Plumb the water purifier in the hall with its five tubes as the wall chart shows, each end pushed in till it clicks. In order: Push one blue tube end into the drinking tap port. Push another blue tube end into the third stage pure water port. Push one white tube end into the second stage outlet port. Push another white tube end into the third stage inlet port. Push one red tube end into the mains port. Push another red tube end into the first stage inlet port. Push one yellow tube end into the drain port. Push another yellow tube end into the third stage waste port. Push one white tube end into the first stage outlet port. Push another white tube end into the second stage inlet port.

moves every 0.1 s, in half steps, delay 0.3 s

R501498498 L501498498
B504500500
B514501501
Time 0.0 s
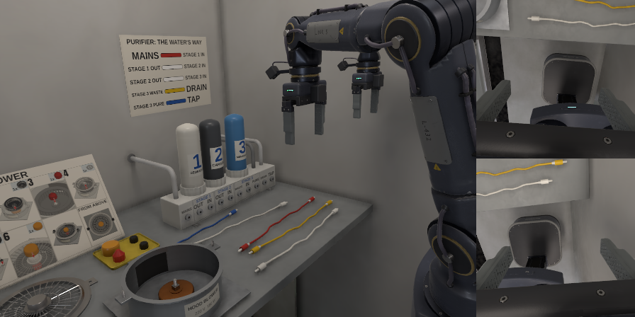C516 R598542512500600500570500571110e663490469 L536542441500600500571500571110e563490368

B528501502
L496502502 B542502503
B552502504
B558502504
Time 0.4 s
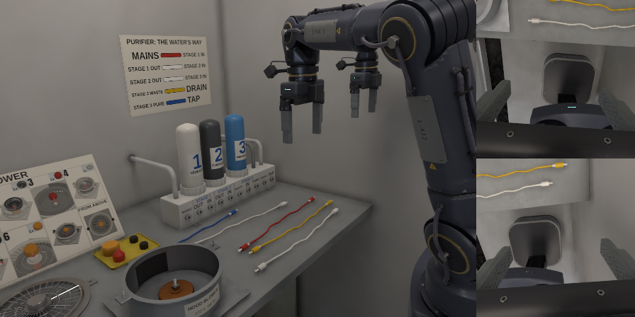C516 R596542514500600500570500571110e661490470 L534542443500600500570500571110e561490369

B560502504
B561503504
B556503504
B548502504
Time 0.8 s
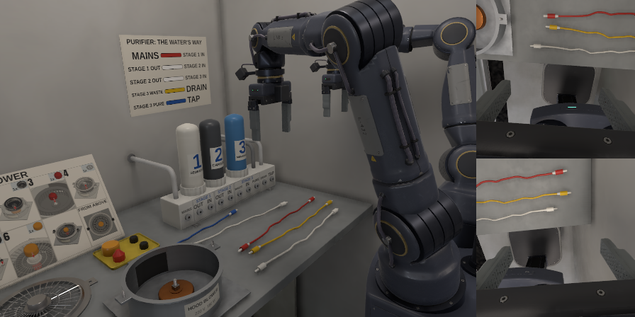C516 R577542530500600500569500572110e645490485 L516542458500600500570500572110e546490383

B537501503
B523501502
B510500501
hold
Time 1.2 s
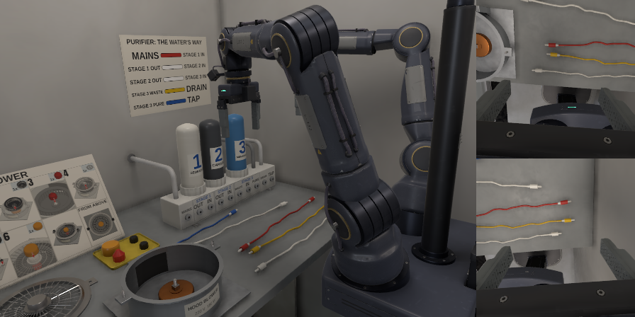C516 R556542546500600500569500573110e623490504 L496542473500600500569500573110e526490400

hold
hold
hold
hold
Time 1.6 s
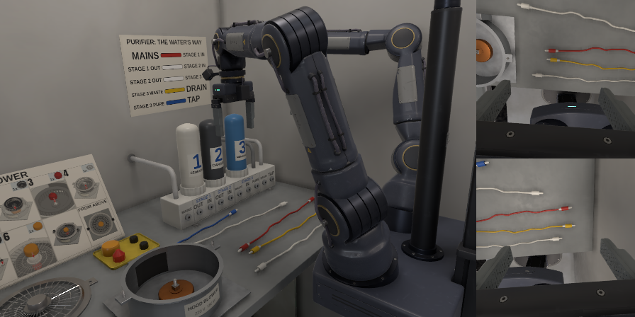C516 R555542546500600500568500573110e621490505 L496542474500600500569500573110e524490401

hold
hold
R487514494501508501460 L486514495501490501460
R471530490503518503460 L468532490503478503460
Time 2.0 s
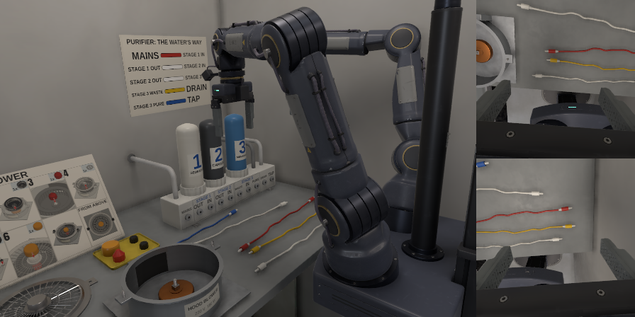C516 R555542547500600500568500573110e621490506 L495542474500600500569500573110e524490402

R457542488504526504460 L455544484503470506460
R453548487506530505500 L450548481505468507500
R450554487506532505460 L444552482505464507460
R448554486507532504460 L444552482505464507460
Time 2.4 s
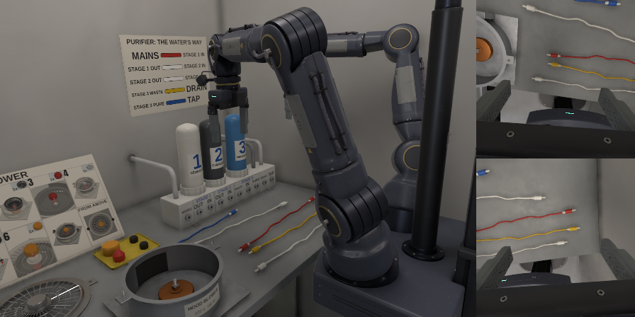C516 R551547546499600501575500567110e620490506 L490547473499600501560500580110e524490401

R448552486507532504460 L444554482503464508460
R448552486509532505470 L445552480503464508471
R451552488509532505500 L447550481503464508500
R453552487507532504500 L445550480503464508500
